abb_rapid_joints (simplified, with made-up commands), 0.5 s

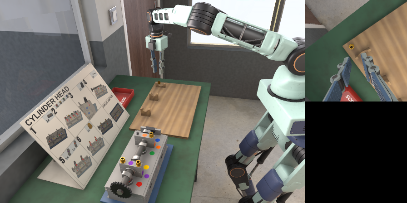R joints 7 67 -66 69 59 78 -120, 523 -378 112, 0 0 -100, -80 59 0, 27. Torso joints 396. Base. Camera 532 778 688, 2 -83 -56, -100 1 -6
MoveAbsJ [6.7,67.0,-65.8,68.6,59.0,77.7,-120.4], v10, fine, tool0;
g_MoveTo 27.3;
Set_torso [395.9];
Set_base [0.0,0.0,0.0];

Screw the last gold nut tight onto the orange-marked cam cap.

MoveAbsJ [9.7,70.6,-63.7,66.5,60.7,74.7,-129.8], v100, fine, tool0;
Set_base [-0.1,0.0,0.0];
